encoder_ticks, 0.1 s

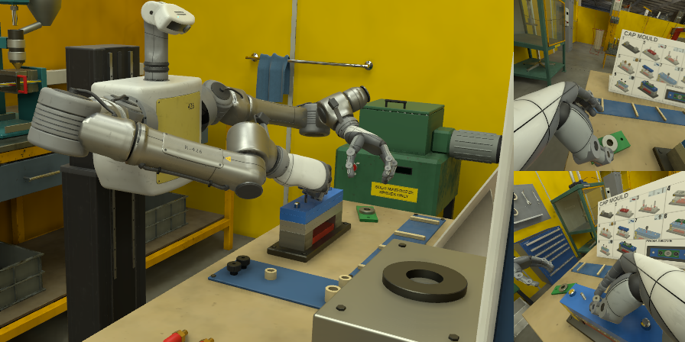R joints 75 87 -84 116 -45 17 -161, 551 -156 122, -15 77 -62, 99 17 -2, 3, tips 16 36 134, 17 62 135, 7 49 68, -11 46 60. L joints 48 65 -30 119 -120 61 -91, 597 130 98, 16 -69 -71, -97 -22 0, 68, tips 12 -9 134, 25 -93 136, 6 -93 135, -11 -93 132. Torso joints 566. Base. Camera 963 -1408 484, -39 89 -24, 91 41 3
2896,3043,1092,3367,1536,2245,217,3,16,36,134,17,62,135,7,49,68,-11,46,60,2594,2782,1705,3407,687,2740,1011,68,12,-9,134,25,-93,136,6,-93,135,-11,-93,132,566,0,0,2048

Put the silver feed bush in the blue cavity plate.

2887,3041,1094,3367,1535,2241,211,0,17,51,129,20,49,131,7,49,67,-11,46,61,2594,2782,1705,3407,687,2740,1011,68,12,-9,134,25,-94,135,6,-94,135,-11,-94,131,566,0,0,2048
